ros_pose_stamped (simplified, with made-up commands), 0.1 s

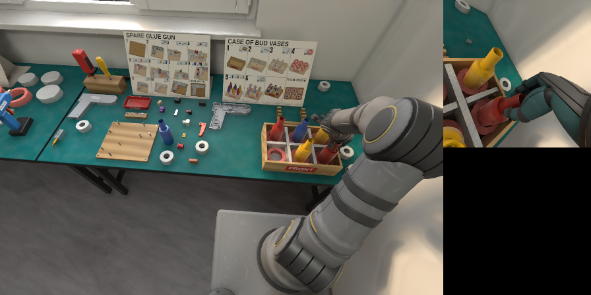R 449 -229 147, 0 -3 -100, 40 -92 2, 22, tips 12 22 105, 18 56 106, 3 57 106. Base. Head 4 57. Camera 9 163 770, 54 4 -84, 7 -100 0
pose: {position: {x: 0.4492, y: -0.2285, z: 0.1469}, orientation: {x: 0.979, y: 0.203, z: -0.004, w: 0.013}}
gripper: {position: 0.0218}
thumb: {thumb_x: 0.0125, thumb_y: 0.0221, thumb_z: 0.1051}
index: {index_x: 0.0180, index_y: 0.0563, index_z: 0.1058}
middle: {middle_x: 0.0029, middle_y: 0.0566, middle_z: 0.1056}
base: {forward: 0.0000, left: 0.0000, turn_left: 0.000}
head: {pan: 0.074, tilt: 1.001}

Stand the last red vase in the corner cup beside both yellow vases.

pose: {position: {x: 0.4491, y: -0.2285, z: 0.1468}, orientation: {x: 0.979, y: 0.203, z: -0.004, w: 0.013}}
gripper: {position: 0.0359}
thumb: {thumb_x: 0.0125, thumb_y: 0.0142, thumb_z: 0.1041}
index: {index_x: 0.0180, index_y: 0.0639, index_z: 0.1053}
middle: {middle_x: 0.0029, middle_y: 0.0636, middle_z: 0.1051}
base: {forward: -0.0002, left: 0.0001, turn_left: 0.000}
